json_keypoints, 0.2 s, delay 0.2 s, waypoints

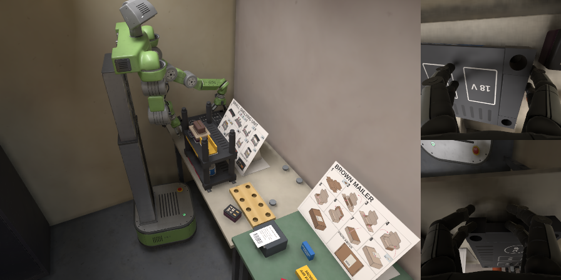R 208 227 749, 30 4 -95, -15 99 0, 54, tips 19 -35 146, 18 35 146, -18 35 146, -18 -36 146. L 526 372 768, -17 -2 -98, 97 14 -17, 126, tips 19 73 147, 18 -72 146, -18 -72 147, -18 74 146. Base. Camera 99 -1495 2022, 15 77 -62, 98 -21 -3
{"right": {"points": [172.1, 221.3, 863.4, 213.6, 189.9, 749.1, 202.5, 263.3, 749.0], "thumb": [18.5, -35.2, 146.5], "index": [18.4, 35.1, 146.1], "middle": [-18.4, 35.3, 146.4], "ring": [-18.4, -35.7, 146.3]}, "left": {"points": [546.4, 375.1, 886.2, 596.9, 382.8, 755.3, 454.6, 361.7, 780.8], "thumb": [18.6, 72.6, 146.7], "index": [18.4, -72.3, 146.5], "middle": [-18.4, -71.7, 146.7], "ring": [-18.4, 74.4, 145.7]}, "base": [0.0, 0.0, 0.000]}

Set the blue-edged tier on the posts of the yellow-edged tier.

{"right": {"points": [179.8, 224.2, 869.2, 221.9, 192.0, 755.2, 211.5, 265.6, 754.8], "thumb": [18.5, -34.6, 146.5], "index": [18.4, 34.9, 146.2], "middle": [-18.4, 35.6, 146.4], "ring": [-18.4, -36.0, 146.3]}, "left": {"points": [537.3, 373.4, 890.3, 584.4, 379.6, 760.3, 449.8, 360.5, 783.8], "thumb": [18.6, 72.5, 146.7], "ring": [-18.4, 69.6, 147.5]}, "base": [-0.1, 0.4, 0.000]}
